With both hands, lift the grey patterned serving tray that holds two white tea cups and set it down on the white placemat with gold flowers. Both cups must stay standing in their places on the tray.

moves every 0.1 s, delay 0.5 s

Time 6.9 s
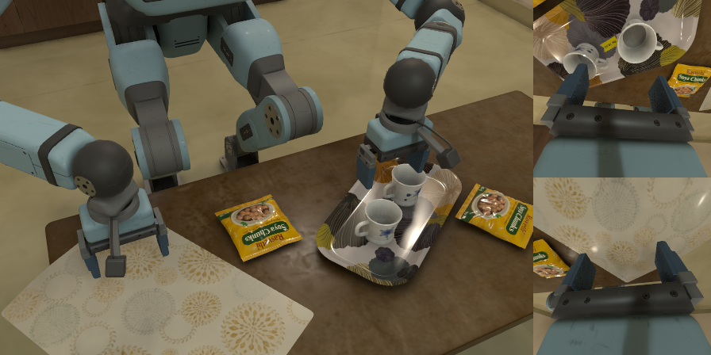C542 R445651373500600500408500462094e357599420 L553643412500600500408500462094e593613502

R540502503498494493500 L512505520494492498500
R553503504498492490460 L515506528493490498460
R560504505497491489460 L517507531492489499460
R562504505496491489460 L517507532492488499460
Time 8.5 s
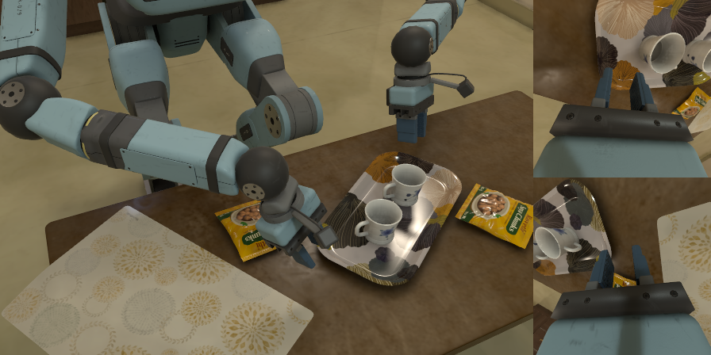C542 R520656378546588493437527427031e404611418 L575654451511593466437480425030e614620553

hold
hold
L500500500
R500500500
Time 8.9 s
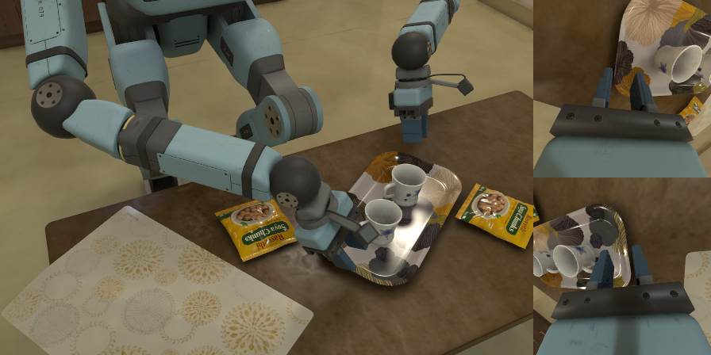C542 R534660379555583491445528421031e416613421 L579660456513590459444472422030e615619565

R502504500 L500503499
R504509500 L501509497
R505514499 L502515496
R507516499 L502517495
R507515499 L502516495
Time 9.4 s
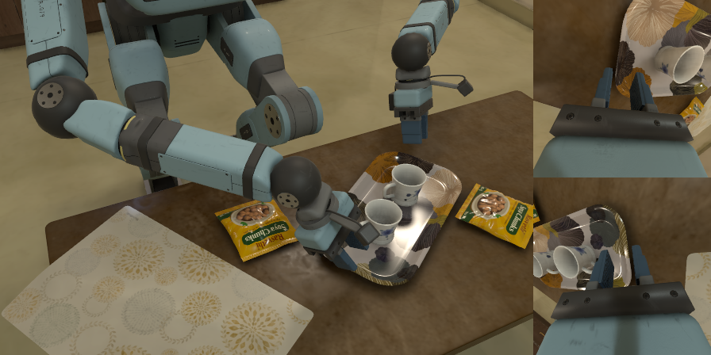C542 R534660379555583491445528421031e417613422 L579660456513590459444472422030e615619566

R506512499 L502513496
R505509499 L501510497
R504506500 L501507497
R502504499
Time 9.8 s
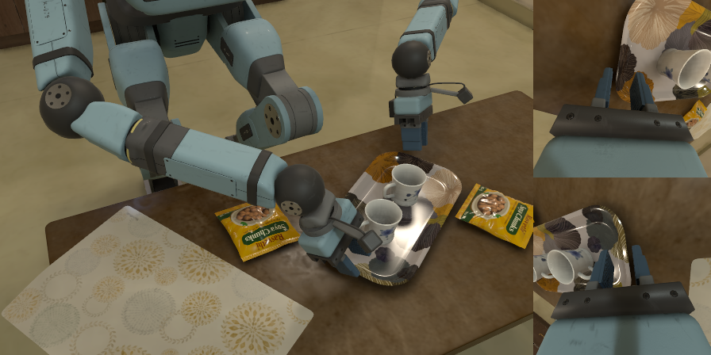C542 R536664378555583491445528422031e419614423 L579665455513590459444472422030e614621565

hold
L500500500
R500500501500500500469 L500500500500500500470
hold
